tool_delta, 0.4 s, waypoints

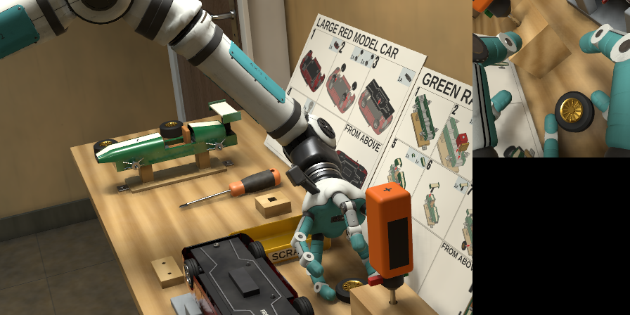R 102 574 950, 15 42 -90, -7 91 42, 99, tips 0 -58 146, 54 -18 146, 34 46 147, -34 47 146, -54 -18 147. Base. Camera 628, -4 38 92, 99 11 0

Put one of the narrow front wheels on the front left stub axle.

R500503500500500500491t500504500i495502500m497495500r503496500l504501500 B500500500
